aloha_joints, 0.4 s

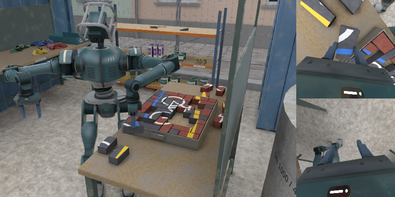R joints 80 73 -70 110 -89 101 37, 407 -360 171, -1 0 -100, 0 -100 0, 68. L joints 105 37 -108 94 -79 80 -39, 492 172 141, 1 0 -100, -100 7 -1, 52. Torso joints 361. Base. Camera 1668 126 811, -91 9 -41, 11 99 0
[1.825, 0.649, -1.880, 1.645, -1.385, 1.402, -0.688, 0.47, 1.394, 1.269, -1.224, 1.915, -1.559, 1.761, 0.641, 0.62, 0.361, 0.000, 0.000, 0.000]

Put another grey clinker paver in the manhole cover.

[1.901, 0.772, -1.908, 1.826, -1.374, 1.411, 0.089, 0.37, 1.393, 1.270, -1.224, 1.916, -1.559, 1.759, 0.641, 0.62, 0.361, 0.000, 0.000, 0.000]
